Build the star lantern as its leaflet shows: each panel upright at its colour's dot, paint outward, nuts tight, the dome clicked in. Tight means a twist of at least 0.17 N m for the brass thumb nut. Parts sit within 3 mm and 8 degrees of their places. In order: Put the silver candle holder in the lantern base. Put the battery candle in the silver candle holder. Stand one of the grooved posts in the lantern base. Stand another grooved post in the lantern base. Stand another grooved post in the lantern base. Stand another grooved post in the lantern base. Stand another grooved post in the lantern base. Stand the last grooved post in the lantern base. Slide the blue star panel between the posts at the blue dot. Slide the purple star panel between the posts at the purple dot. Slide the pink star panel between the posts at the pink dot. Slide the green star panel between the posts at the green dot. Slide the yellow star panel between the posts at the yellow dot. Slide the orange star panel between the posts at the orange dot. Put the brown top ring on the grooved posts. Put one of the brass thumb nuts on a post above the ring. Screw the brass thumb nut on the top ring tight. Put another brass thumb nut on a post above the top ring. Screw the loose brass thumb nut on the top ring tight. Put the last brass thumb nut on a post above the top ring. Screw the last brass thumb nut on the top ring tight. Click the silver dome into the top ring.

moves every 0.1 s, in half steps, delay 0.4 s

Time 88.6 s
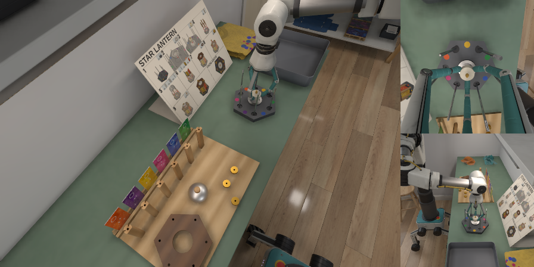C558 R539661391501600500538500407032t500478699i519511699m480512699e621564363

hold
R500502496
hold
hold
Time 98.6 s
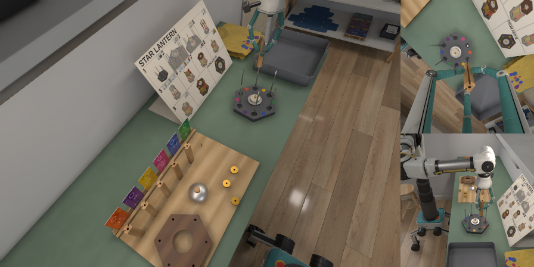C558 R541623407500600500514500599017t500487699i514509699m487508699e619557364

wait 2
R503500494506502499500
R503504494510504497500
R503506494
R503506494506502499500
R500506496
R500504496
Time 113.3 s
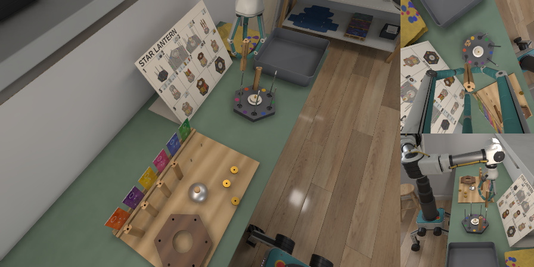C558 R525619400500600500491500400017t500487699i513508700m487508699e607558367

R500496496500500500500
hold
hold
hold
hold
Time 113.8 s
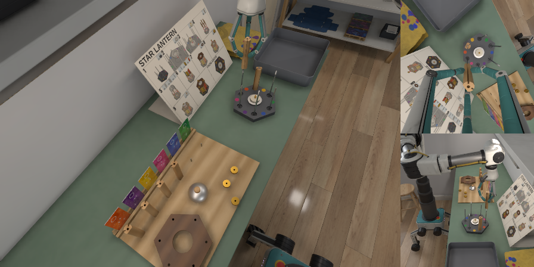C558 R526620402500600500486500401017t500487700i513508700m487508699e608558366

R498500498498502502500
R498504500496504502500
R498508500496504502500
R498508498
hold
R500504496
hold
R502504496
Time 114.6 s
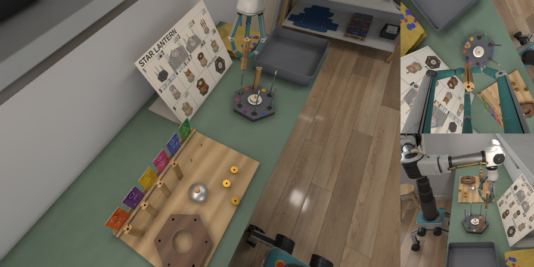C558 R525621402499600498485498401017t500487700i513508700m487508699e607558367

R502504496
R502504496
R500502496
hold
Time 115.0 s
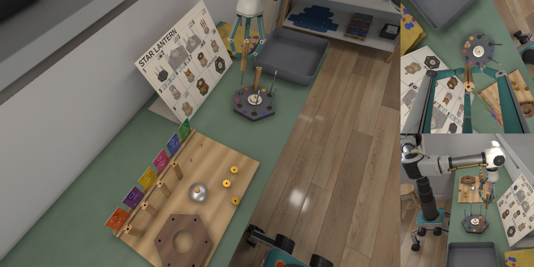C558 R525622402499600498484498401017t500487700i513508700m487508699e607559367

hold
hold
R500510498
R500528498
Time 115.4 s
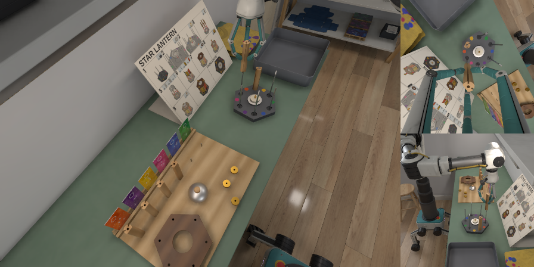C558 R525623402499600498484498401017t500487700i513508700m487508699e607559367

R500560498
R500586496
R502608496t500512496i483489493m515490494
R502612496i484490493m514491494e496524500
R502600496
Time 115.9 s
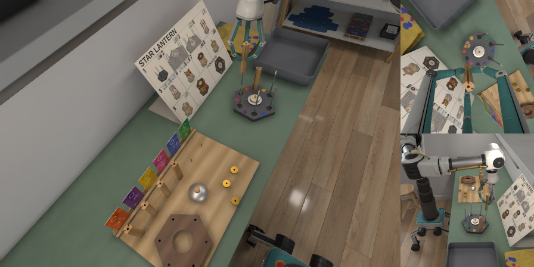C558 R525625402499600498484498401017t500487700i513508700m487508699e607559367

R500584496
R500560496
R500542496
R500524498
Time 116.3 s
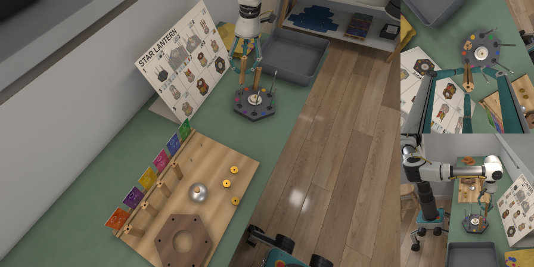C558 R525641402500600498484498401017t500486700i513508700m487508699e607563366

R500512498
R498504498
R498498500
hold
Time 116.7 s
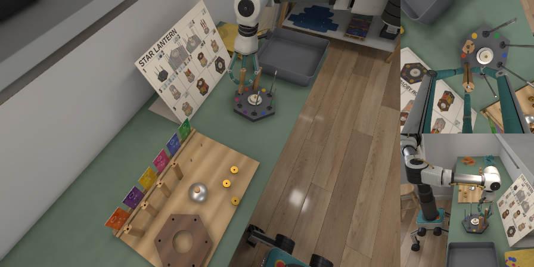C558 R525653402499600498484498401017t500486700i513508700m487508699e606566366

R498496498
R499498494i482489493m515490494
R501498492t500514496i480488492m516489493
Rt500515495i478487491m518488492
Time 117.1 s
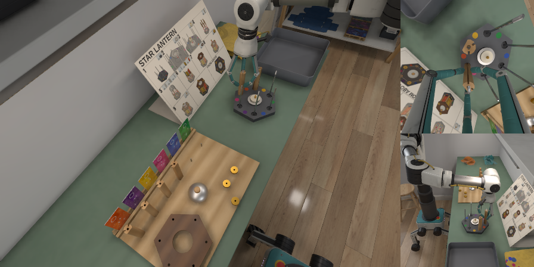C558 R525655402499600498484498401017t500487700i514508700m487508699e606567366

Rt500514495i480489492m516489493
R502496496t500512496i484491494m514491495
R504496500
R506496501
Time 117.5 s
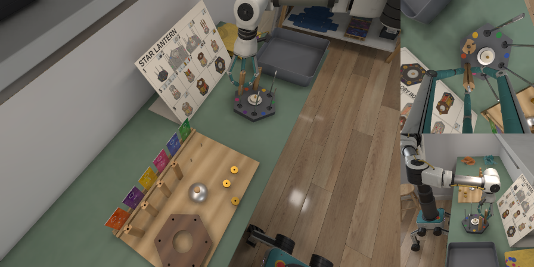C558 R525655402499600498484498401016t500487700i514508700m487508699e606567366

R504498500
R500500498
R498502496
R498504496
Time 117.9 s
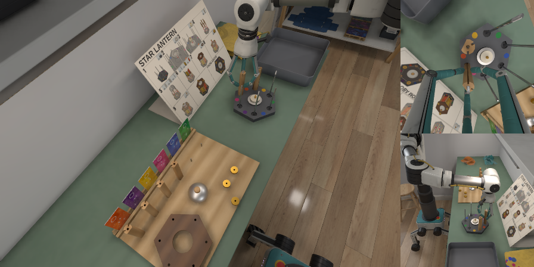C558 R525655401499600498484498401017t500486700i513508700m487507699e606566366

R498506496i484489493m516491493
Rt500514495i481488492m518490492
Rt500516494i479487491m520489491
Rt500517494m520488491
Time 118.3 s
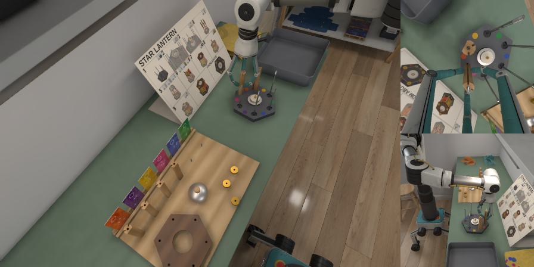C558 R525655402499600498484498401017t500487699i513508700m486508699e606567366

Rt500511497i484490494m514491495
hold
hold
Rt500506498i492495497m508496497
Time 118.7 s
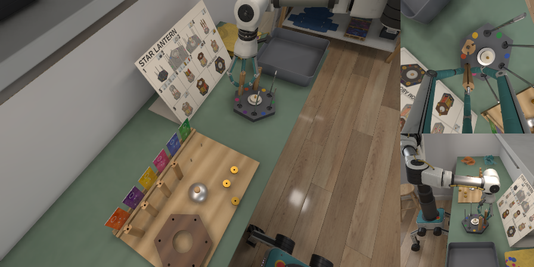C558 R525656401499600498484498401016t500487699i513508700m487508699e606567366

Rt500501500i499500500m501500500
Rt500499500i501501500m499501500
Rt500499500i501501500
Rt500498499i501501499m498501499
Rt500498500i502501500m498501500
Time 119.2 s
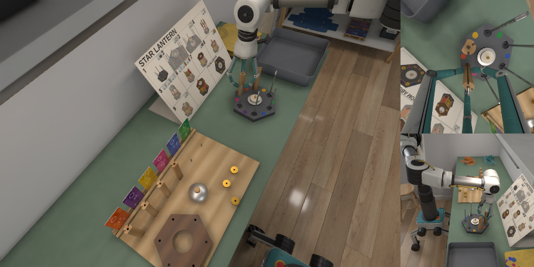C558 R525656401499600498484498401017t500486700i514508700m486508699e606567366

Rt500494500i504502500m495503500
Rm497502501
hold
hold
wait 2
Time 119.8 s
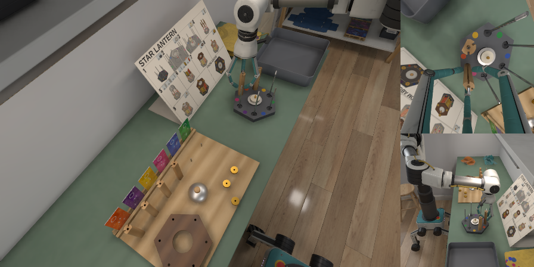C558 R525656402499600498484498401029t500480700i518511700m482511699e606567366

R502490498
R502478498
R500450496
R500418496502500498500
R499390494
R499380492502500498500
R492392481502494498500
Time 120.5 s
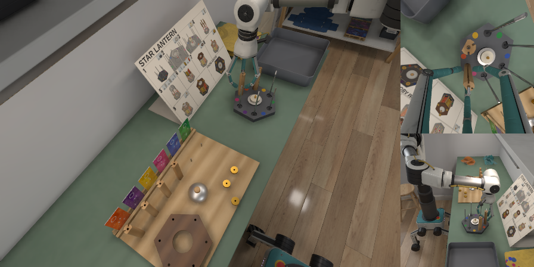C558 R525655402499600498484498401031t500478700i519511700m481511700e606567366

R479418464502488498500
R460448436502476498500
R439474406500466500500
R421488382500456500500e451502505
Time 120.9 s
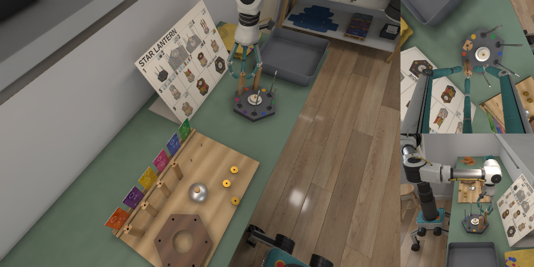C558 R525641401500600499484499401031t500478700i519511700m481511700e608563366

R412496365500450500500e437500506
R409496359500448500500e427502505
R407496355500446500500
R407496355498446500500
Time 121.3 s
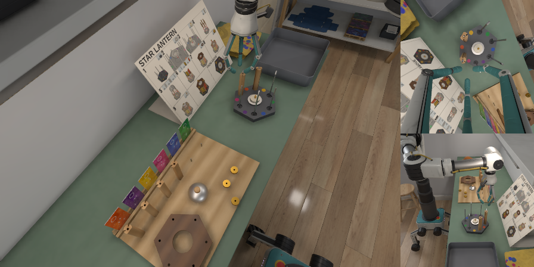C558 R520630393500600500495500400031t500478700i519511700m481511700e605561367

R407498355498446500500
R407498357498446500500
R407498357500446502500
R407498357500446502500
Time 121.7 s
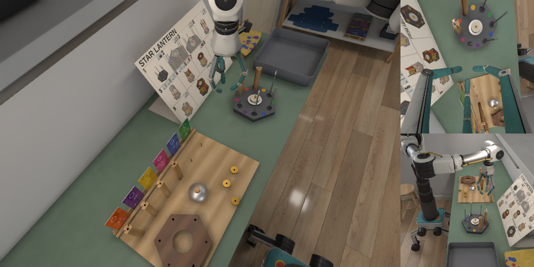C558 R505630371500600501523501403031t500478700i519511700m481511700e594561367

R407498355500446502500
R409498359500446500500
R411502363500448500500e380500454
R421514378500454500500
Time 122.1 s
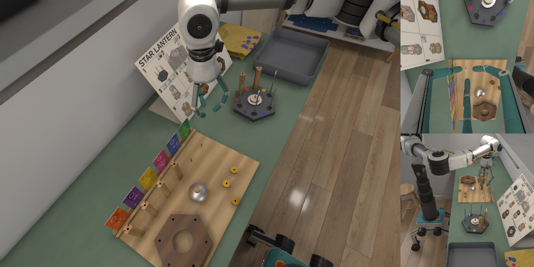C558 R490630348500600500552500414031t500478700i519511700m481511700e577563366

R439534404500464502500
R460548434500476502500
R479550464
R494538483
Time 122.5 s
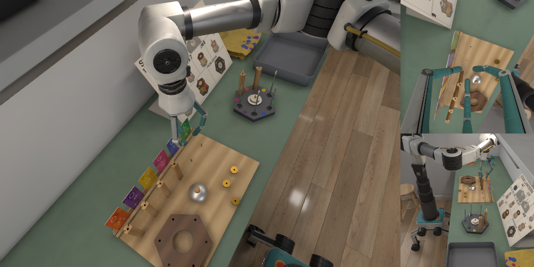C558 R475630325500600500575500434031t500478700i519511700m481511700e556564360

R499522494
hold
hold
hold
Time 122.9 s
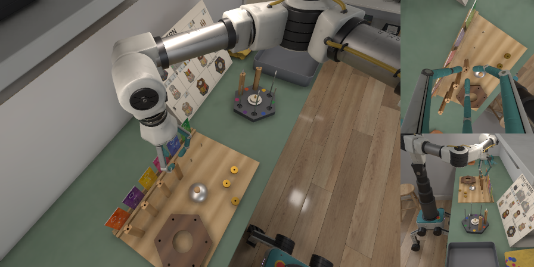C558 R467637312500600500585500448031t500478700i519511700m481511700e545566354

hold
hold
hold
R502506496500498500500
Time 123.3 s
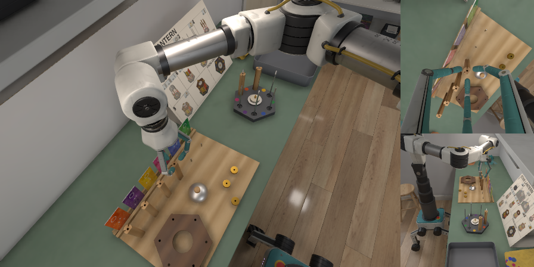C558 R466640312500600500585500448031t500478700i519511700m481511700e545568354

R501518494
R501540494
R500560496500498500500
R500574498
R502576498
R502562496
R502544496
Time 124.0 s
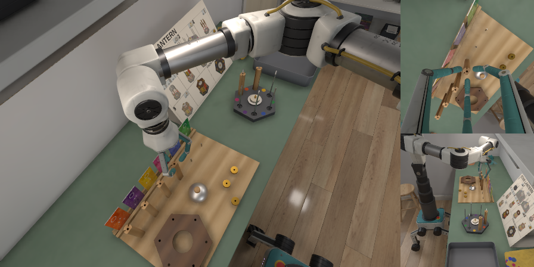C558 R467643312500600500586500449031t500478700i519511700m481511700e545569353

R500524498
R500510498
hold
hold
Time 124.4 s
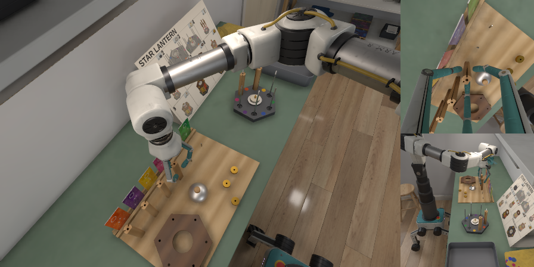C558 R467655312500600500586500449031t500478700i519511700m481511700e545575352

hold
Rt500505500i495497500m505497500
hold
Rt500505500i495497500m505497500
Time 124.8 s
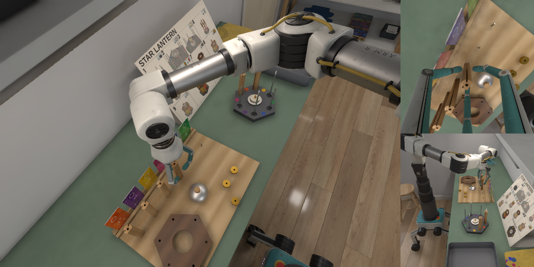C558 R467658311500600500586500449031t500478700i519511700m481511700e545576352

Rt500505500i495497500m505497500
Rt500506500i495496500m505497500
Rt500504499i494496498m505497498
Rt500509496i486492494m512492494
Rt500516493i479488490m520488491
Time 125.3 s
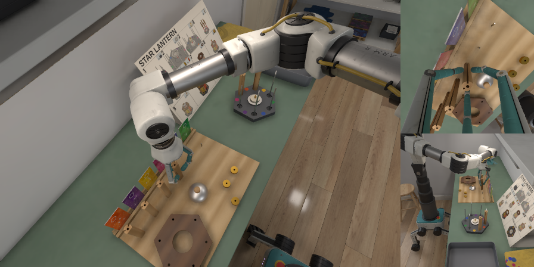C558 R467658311500600500586500449020t500484700i514509700m486508700e545576352

R500490498t500517493i478487490m521488491
R500478498i479487490
R502452498
R504422500500498500500t500515495m521488491
R515392511500492500500
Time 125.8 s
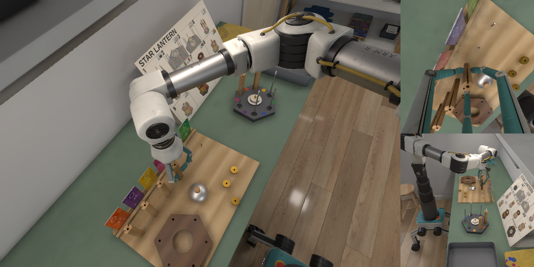C558 R467658311500600500586500449017t500485699i512508700m487507699e545576352

R530370525500484500500
R548362543500476500500
R561362554500470498500
R576382568500468498500
